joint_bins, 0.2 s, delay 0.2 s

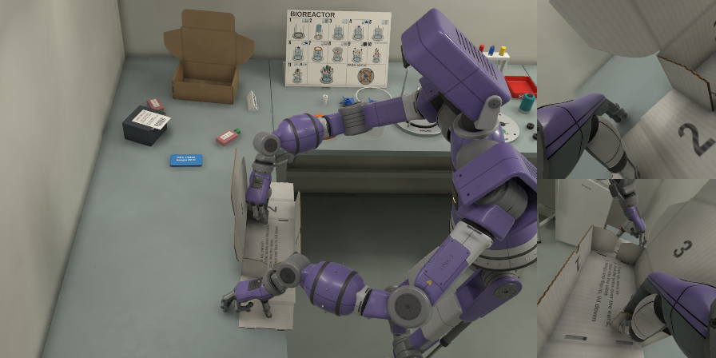R joints 68 30 -50 64 82 -67 -50, 546 -143 844, -11 0 -99, 39 92 -5, 0, tips 14 39 124, 19 51 125, 7 50 124, -10 44 55. L joints 59 33 -53 79 28 -52 30, 592 184 815, 4 6 -100, -98 18 -3, 96, tips 13 8 124, 24 -106 124, 6 -106 125, -10 -40 66. Torso joints 479. Base. Camera 624 1122 2137, -5 -74 -67, -100 3 4

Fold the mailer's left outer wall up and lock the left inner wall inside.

129 126 128 124 128 128 126 0 128 128 128 128 128 128 128 128 128 128 128 128 124 130 129 135 124 124 134 255 129 128 128 128 128 128 128 128 128 128 128 128 128 128 128 128
